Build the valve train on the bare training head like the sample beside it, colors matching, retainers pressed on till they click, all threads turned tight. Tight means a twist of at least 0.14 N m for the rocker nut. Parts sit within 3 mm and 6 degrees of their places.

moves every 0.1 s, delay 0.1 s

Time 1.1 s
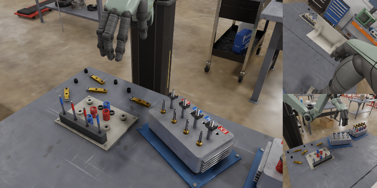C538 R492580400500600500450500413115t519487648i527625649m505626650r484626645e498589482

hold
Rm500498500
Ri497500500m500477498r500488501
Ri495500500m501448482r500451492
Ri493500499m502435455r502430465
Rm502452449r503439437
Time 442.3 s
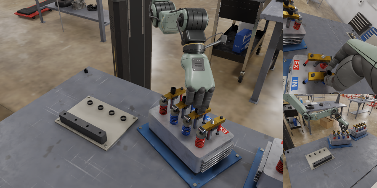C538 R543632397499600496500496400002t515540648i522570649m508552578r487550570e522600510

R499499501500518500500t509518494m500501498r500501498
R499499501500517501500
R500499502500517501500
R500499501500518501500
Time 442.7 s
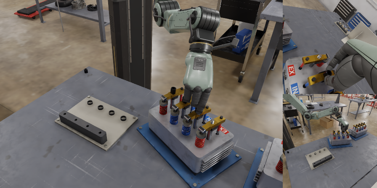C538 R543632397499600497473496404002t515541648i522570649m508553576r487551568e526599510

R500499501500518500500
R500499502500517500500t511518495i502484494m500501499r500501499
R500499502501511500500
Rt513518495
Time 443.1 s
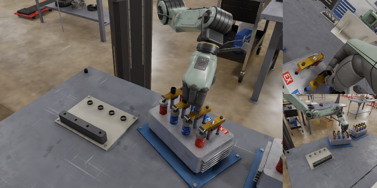C538 R543632397498600497450496413002t514541647i522570649m508554576r487551567e530596508

hold
hold
R500499501500500500500t515518494
hold
hold
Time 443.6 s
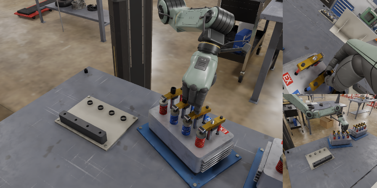C538 R543632397498600497449496414002t514541648i522570649m508554575r487552567e531595507

hold
R500499501500500500500
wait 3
Rt511514496i501488496
Rt504505499i500496499
Rt500499500i500501500
hold
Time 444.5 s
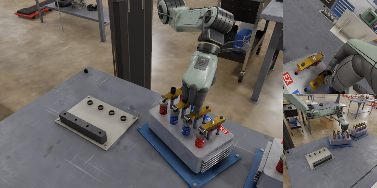C538 R543632397498600497450496414003t514540648i522570650m508554575r487552567e531595507

R500500500t500499500
Ri500500499
Rt501497500i500502500
Rt503494500i499507500m500498503r500499504
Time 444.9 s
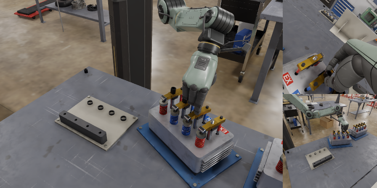C538 R543632397498600497449496414006t514538648i522572650m508554575r487552567e531595507

Rt505493500i498508500m500498508r500497507
Rt504496500i498506500m500499510r500497509
Rt502499501m500499509r500498508
Rt501501501i500500501m500499504
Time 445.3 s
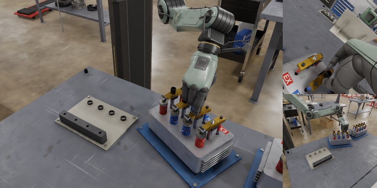C538 R543632397498600497449496414015t518532648i521580650m509552582r487549574e531595507

Ri500499500m499500503r500500503
Ri500499500m499501502r500500502
hold
R500498501m500501502
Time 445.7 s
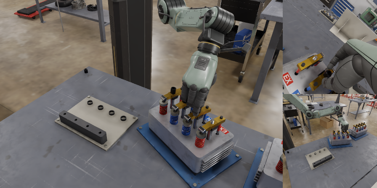C538 R543632397498600497449496414014t519533649i520580650m508552588r487548579e531595507

R498491502
R496484505m500500501
R488479514
R479478523501499501500
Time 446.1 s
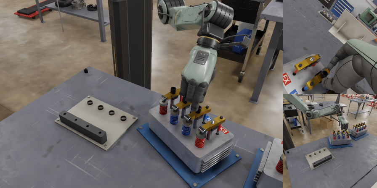C538 R542627399498600497449496414014t519533649i520580650m508553589r487548580e531596507

R471485532501498501500
R465494537501498500500
R463501539501497500500
R463505539501497500500
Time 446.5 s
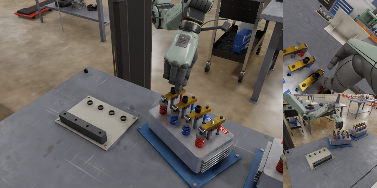C538 R529621413498600497452496413014t519533649i520580650m508552589r487548580e524605516

R464509540501498500500
R464511540501498500500
R464513539501497500500
R464514538501497500500
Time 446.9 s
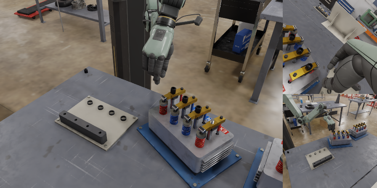C538 R513625431498600497455496411014t519533649i520580650m508552589r487548580e515615531

R464515538
R465516538500498500500
R465516538500497501500
R465516538501498501500
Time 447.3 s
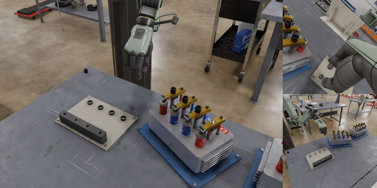C538 R497632448499600496459496409014t519533649i520580650m508552589r487548580e509623549

R465517538501498500500
R466517537500498500500
R466517537500498500500
R466518537501498500500
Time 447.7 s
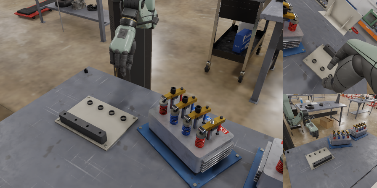C538 R482639465499600496462496407014t519533649i520580650m508552589r487548580e506626567

R466518537501498501500
R466517537500498501500
R466517536500498501500
R467517535501498500500
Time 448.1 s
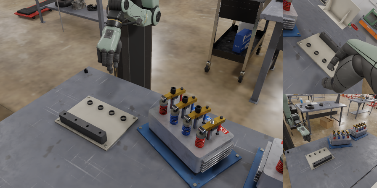C538 R467647481499600496466496406014t519533649i520580650m508552589r487548580e510627581

R468517535501498500500
R467517535500498501500
R467518535500498501500
R468517535501498501500
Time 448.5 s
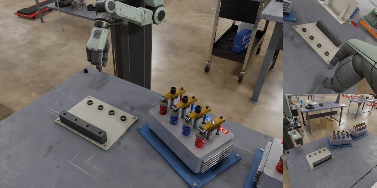C538 R452655497499600496469496405014t519533649i520580650m508552589r487548580e516626585

R468517536501498500500
R466518536501497500500
R466518535
R468518534501498501500
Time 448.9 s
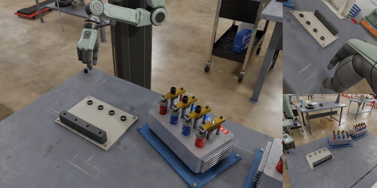C538 R438662513499600496473496404014t519533649i520580650m508552589r487548580e518627582

R475515528
R483511519501499500500
R491507510
hold
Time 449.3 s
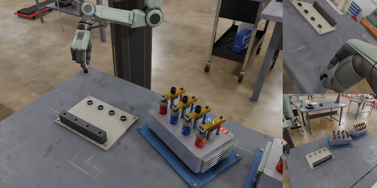C538 R428668524500600495475496403014t519533649i520580650m508552589r487548580e513627579

R500500500501500501500
hold
hold
R499503498
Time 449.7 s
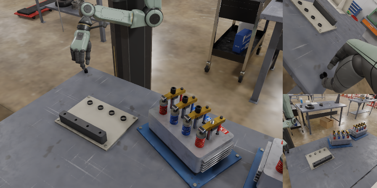C538 R428669525499600496475496403014t519533649i520580650m508552589r487548580e513627579

R498506497501499500500
R498510497
R499512498
R501512500
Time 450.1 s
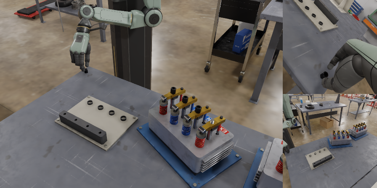C538 R427672524499600497476497403014t519533649i520580650m508552589r487548580e512627579

R501509501
R500505500
hold
R500500500
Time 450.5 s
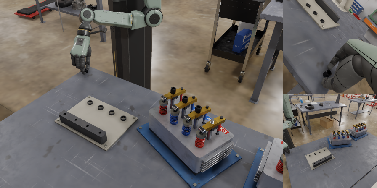C538 R427675524499600497476497403014t519533649i520580650m508552589r487548580e513627579

hold
Rt501501500
R500500500t500505500i500496500
Rt500506500
Rt500505500i500495500
Rt500505500i500495500
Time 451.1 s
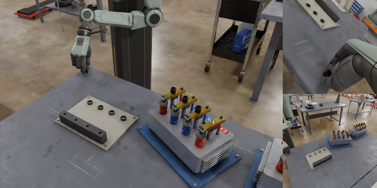C538 R427675524499600497476497403009t519536649i521577650m508552589r487548580e513627579

Rt500505500i500495500
Rt500505500i501495500
Rt500502499i500497499
Rt501505498i501494498m500500498r500500498
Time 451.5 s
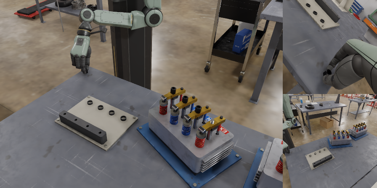C538 R427675524499600497476497403003t519540649i521574651m508552589r487548580e513627579

Rt501509497i501491497m500500496r500500496
Rt501511497i501491497
R502496498500499500500i501490497m500500496r500500496
R506492494m500500496r500500497
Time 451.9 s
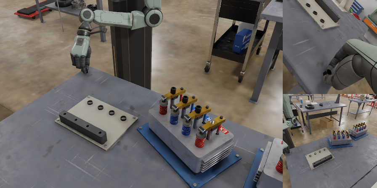C538 R427676524499600497476497403002t519541649i521572650m508553586r487548576e513627579

R513487485500497500500m500500496r500500497
R521485476500495500500m500500496r500501497
R527482470500494500500
R531481466500494500500m500500496r500501497
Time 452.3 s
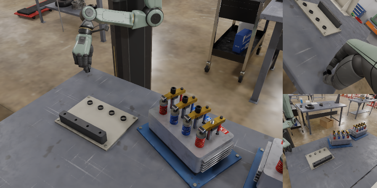C538 R433670517499600498480497402002t519541649i521572650m508553582r487549573e514627580

R533481464499493499500
R534481464499493499500m500500497r500501497
R533481464499493499500m500501497
R533481464499493499500
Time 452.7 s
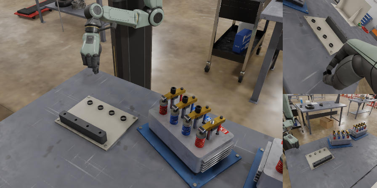C538 R447662502499600498490498400002t519541649i521572650m508553578r487550569e514627581

R533481463499493499500r500502499
R533481463499493499500
R533481463499493499500
R532481463499493500500
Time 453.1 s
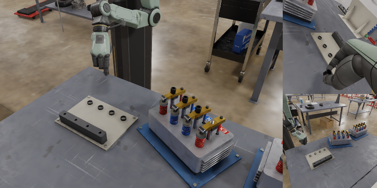C538 R462654485499600498501498400003t519541649i521572650m508554575r487552568e509627578

R532481463499492499500
R533482464500492499500
R533482463500493499500
R533481463499493499500
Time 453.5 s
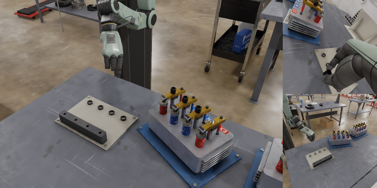C538 R476645469499600498512498401003t519541649i521572650m508554575r487552567e504626568

R533481463499493499500
R532482464499493499500
R532482464499493499500
R533481463499493500500
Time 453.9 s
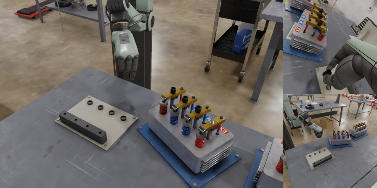C538 R491637453500600498523498403003t519541649i521572650m508554575r487552567e501624553

R533482463500493500500
R533483463500493499500
R533483463499493499500
R533483463499493499500
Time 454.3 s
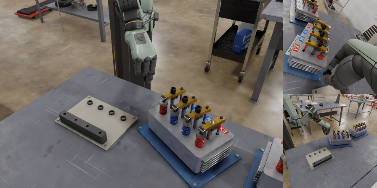C538 R505630436501600498533498406003t519541649i521572650m508554575r487552567e502618536

R533484463499493500500
R533486463499493500500
R533487462499493499500t502511497
R534487462499493499500
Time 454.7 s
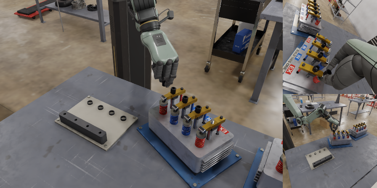C538 R520623419501600498544498410003t519541649i521572650m508554575r487552567e506609520

R534489462499493500500
R534491462499493500500
R532495463499493499500
R531498464498493499500
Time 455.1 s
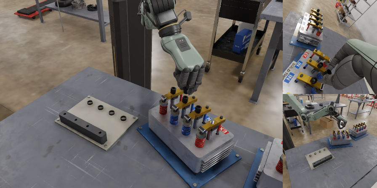C538 R536618402501600499553498415003t520541649i521572650m508554575r487552567e511596504

R528504468498494500500
R523511473499495500500
R518517478499496499500
R511519486498498499500
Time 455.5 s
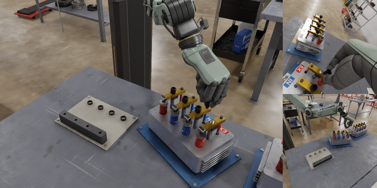C538 R548620388501600499561499421003t520541649i521572650m508554575r487552567e517582493

R504518493
R500511498
hold
R499501500
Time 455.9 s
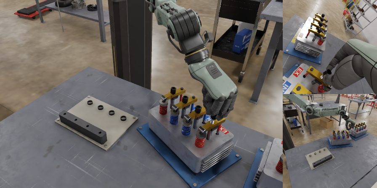C538 R552627384502600498563497422003t520541649i521572650m508554575r487552567e518578491

hold
hold
hold
R499502501
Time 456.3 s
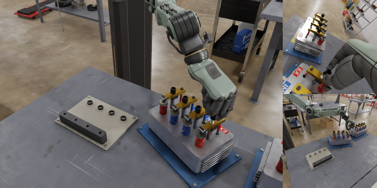C538 R551627384502600497563497422003t520541649i521572650m508554575r487552567e518578491

R500504501
R500505501
R500505501
R500506500500500501500
